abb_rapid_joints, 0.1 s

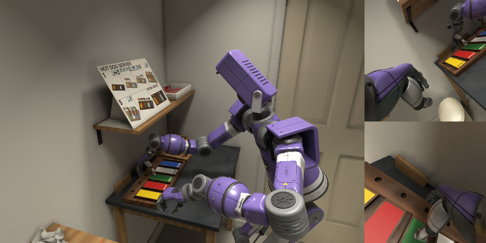R joints 66 18 -11 70 12 -87 28, 615 -284 37, -23 11 -97, 88 -41 -26, 78, tips 15 3 124, 21 95 125, 4 96 125, -12 95 121. L joints 102 66 -95 124 36 -37 53, 506 146 142, 22 -13 -97, -84 48 -26, 25, tips 15 -27 124, 21 -67 125, 4 -67 126, -13 -67 122. Torso joints 425. Base. Camera 523 907 792, -9 -94 -34, -99 11 -2
T_ROB_R: MoveAbsJ [66.1,18.2,-11.2,69.6,11.8,-87.1,27.5], vmax, fine, tool0;
T_ROB_R: g_MoveTo 77.8;
T_ROB_R: Set_thumb [15.0,2.6,124.3];
T_ROB_R: Set_index [21.2,95.2,125.0];
T_ROB_R: Set_middle [4.1,95.6,125.0];
T_ROB_R: Set_ring [-12.4,95.0,121.1];
T_ROB_L: MoveAbsJ [102.3,65.7,-94.7,123.7,35.6,-37.5,52.7], vmax, fine, tool0;
T_ROB_L: g_MoveTo 24.9;
T_ROB_L: Set_thumb [14.9,-26.8,124.3];
T_ROB_L: Set_index [21.2,-66.7,125.3];
T_ROB_L: Set_middle [3.6,-66.5,125.6];
T_ROB_L: Set_ring [-12.7,-67.0,121.7];
Set_torso [424.9];
Set_base [0.0,0.0,0.0];

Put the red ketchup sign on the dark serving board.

T_ROB_R: MoveAbsJ [64.5,18.2,-11.1,72.5,11.8,-89.2,28.4], vmax, fine, tool0;
T_ROB_R: g_MoveTo 61.1;
T_ROB_R: Set_thumb [15.1,3.1,124.2];
T_ROB_R: Set_index [21.2,85.1,126.0];
T_ROB_R: Set_middle [4.0,84.6,125.0];
T_ROB_R: Set_ring [-12.1,87.0,121.2];
T_ROB_L: MoveAbsJ [102.3,65.9,-94.7,124.0,35.5,-37.5,52.7], vmax, fine, tool0;
T_ROB_L: g_MoveTo 25.2;
T_ROB_L: Set_thumb [14.9,-26.6,124.3];
T_ROB_L: Set_index [21.2,-66.2,125.1];
T_ROB_L: Set_middle [3.7,-66.4,125.5];
Set_base [-0.1,0.0,0.0];
